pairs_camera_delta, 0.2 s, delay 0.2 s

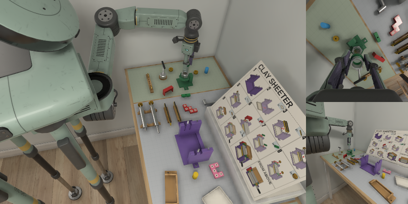R 173 -195 1089, 1 61 79, -43 72 -55, 38. Base. Camera 877, -1 -62 -79

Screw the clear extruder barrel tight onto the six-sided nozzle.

position x=+0 y=+1 z=+0 rotation rx=+0.3 ry=+27.7 rz=+35.3 grip=-10
